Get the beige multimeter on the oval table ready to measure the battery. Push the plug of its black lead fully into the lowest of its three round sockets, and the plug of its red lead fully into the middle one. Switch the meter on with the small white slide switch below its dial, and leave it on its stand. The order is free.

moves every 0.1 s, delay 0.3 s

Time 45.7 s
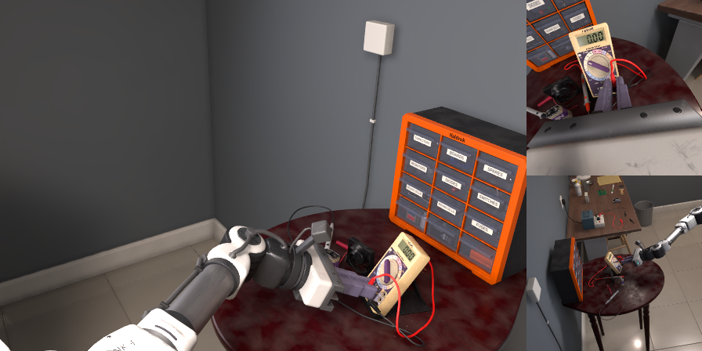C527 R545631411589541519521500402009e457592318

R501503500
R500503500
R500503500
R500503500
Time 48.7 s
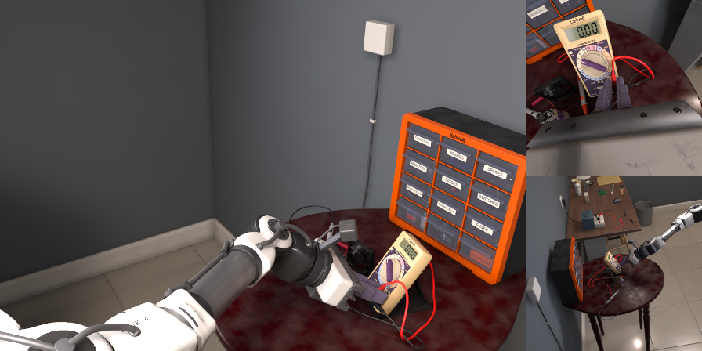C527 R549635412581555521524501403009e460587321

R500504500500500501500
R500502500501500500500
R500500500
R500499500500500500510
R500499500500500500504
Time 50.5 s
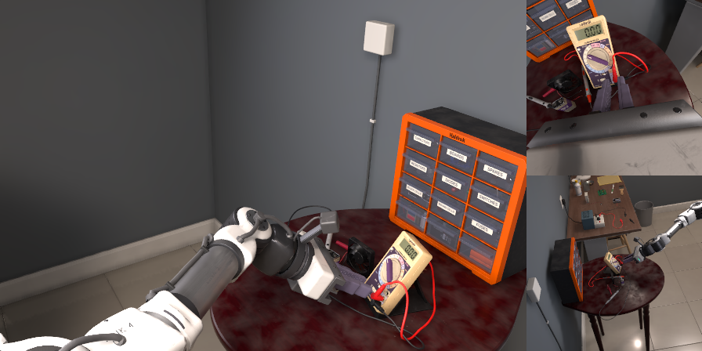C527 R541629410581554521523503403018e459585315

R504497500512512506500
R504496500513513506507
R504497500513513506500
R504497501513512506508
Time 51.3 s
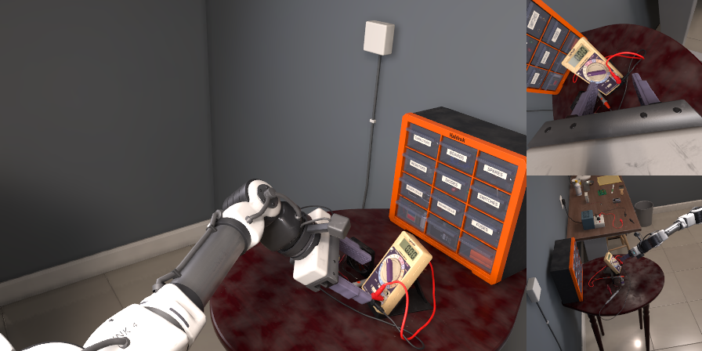C527 R542625410576563514485538409063e458591320

R503497501512512506500
R503497501512512506508
R504496501512513506500
R504496501512512505507
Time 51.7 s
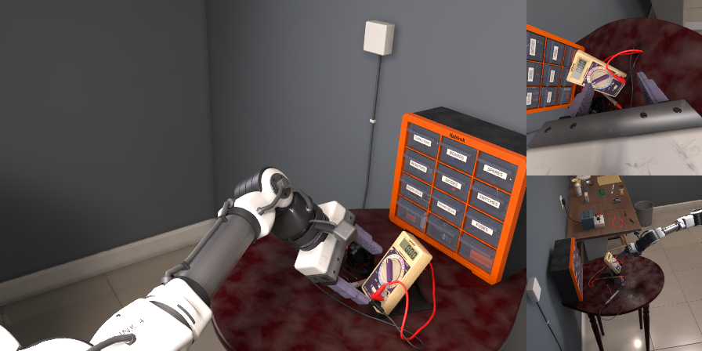C527 R544623410572568513465552422078e458593324

R503497501513512505500
R503497501513512506508
R503496502512512506500
R504496502512512506507
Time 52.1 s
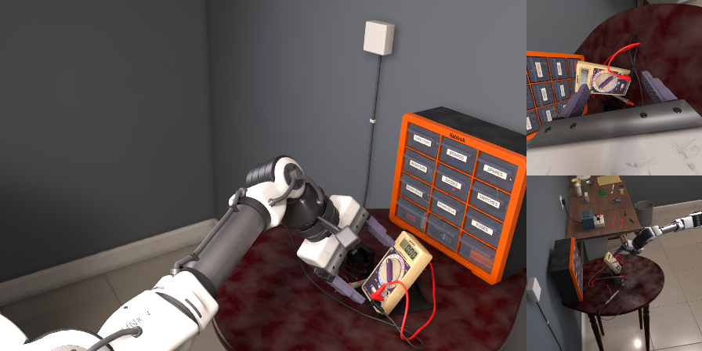C527 R546622411568572512447560440093e458594328

R504497501512512506500
R504498501511511505500
R507501502508508504500
R509504503504504502500
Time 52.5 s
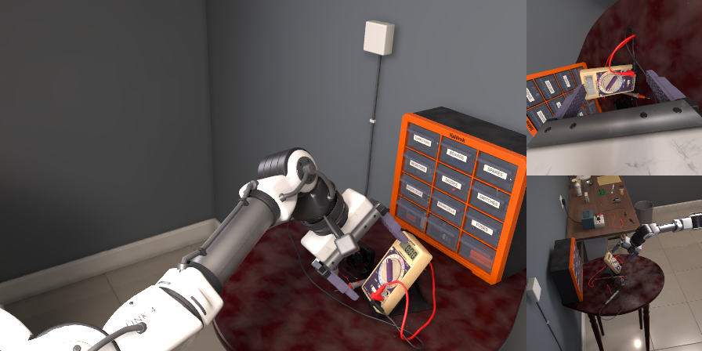C527 R547620411563576514432563464108e458595332

R506503502
R503500500501501500500
hold
R500500500
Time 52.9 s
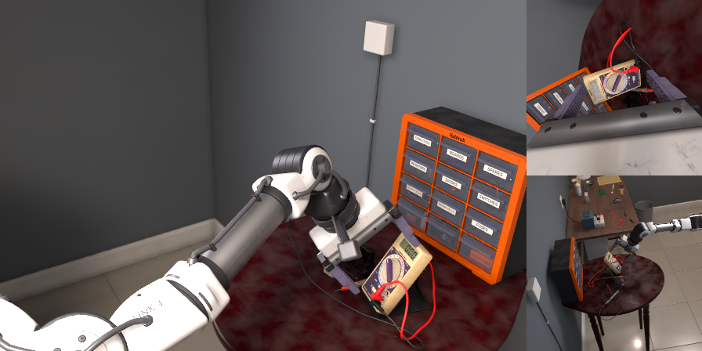C527 R550620412560578516424562480108e458595335

hold
hold
hold
R507503502500499499500
R513505505
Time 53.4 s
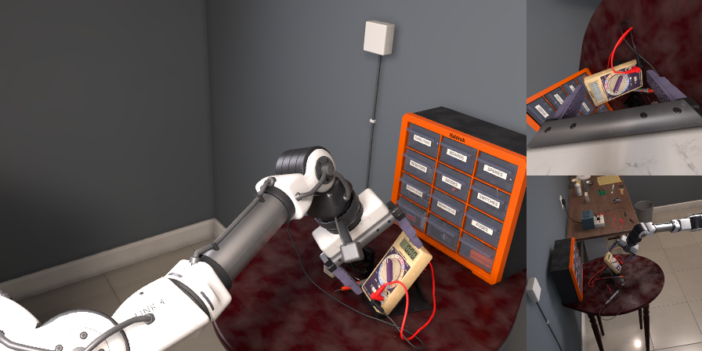C527 R551621412560578516424562481108e458595336

R513506505500500499500
R510506503
R506506501
R502505500
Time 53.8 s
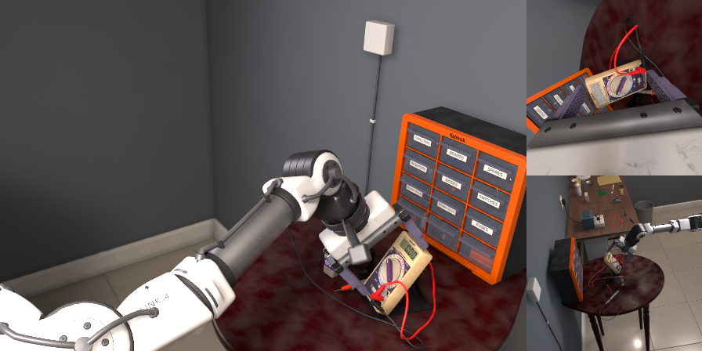C527 R554622414561578517425563481108e458594338

R500505500
R500505500
R501505500500500499500
R501507500500500498500
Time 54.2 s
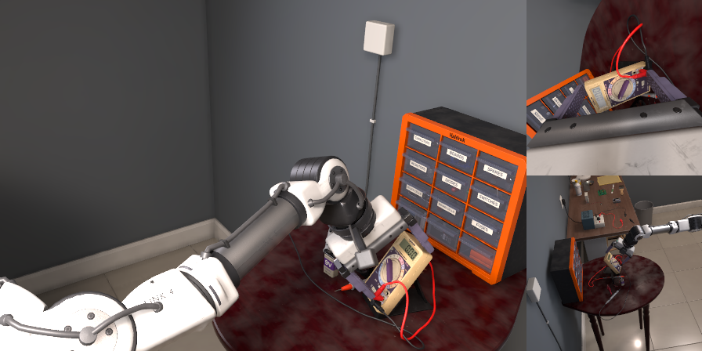C527 R556624414561577517425563481108e459593340

R502508500501500497500
R502509500501500497500
R503511501501500496500
R504513501501500496500e498506497
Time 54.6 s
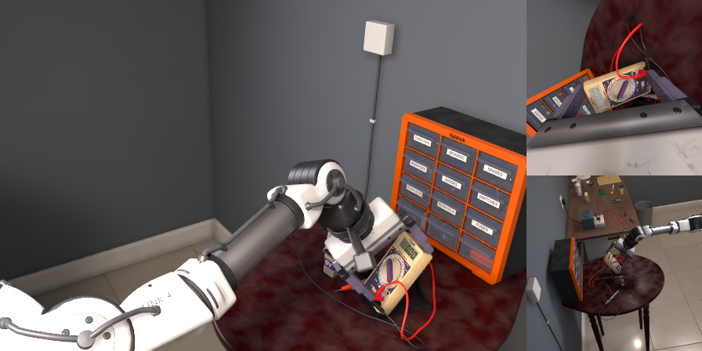C527 R557625414563576517426565481109e458594340

R503515500500500497500
R503517500500500498500
R504518500
R504520500500501499500
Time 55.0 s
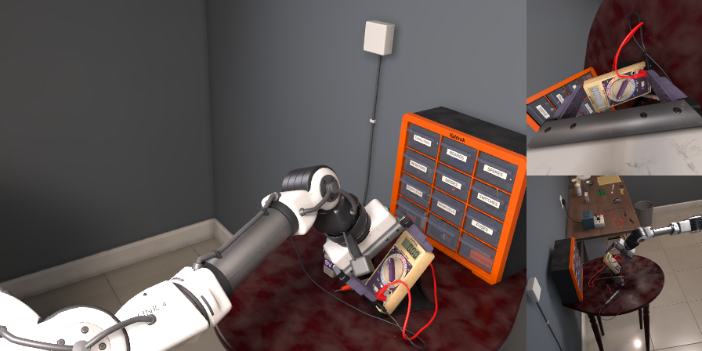C527 R557625415567572519430569482109e457596338

hold
hold
hold
hold
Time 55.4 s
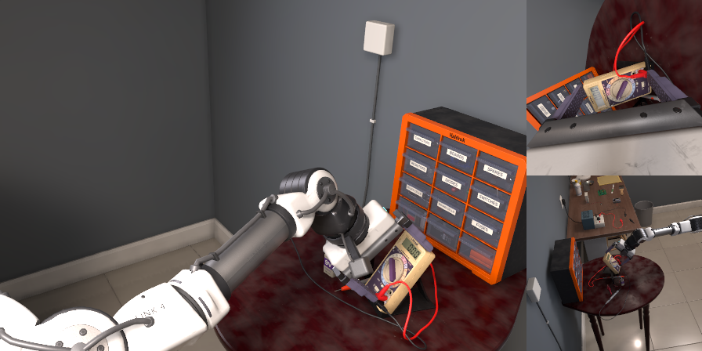C527 R557625415568571518432571482110e457596338

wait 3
R504521500501500499500
R504523500
R504524501500500499500
R504526501500500499500
R505528501501500499500
R505529501
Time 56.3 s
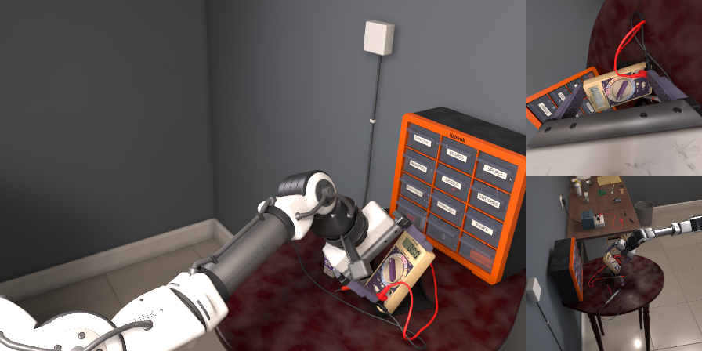C527 R557625415569570519433572483110e457597337

hold
R505529501500501500500
hold
R504529501
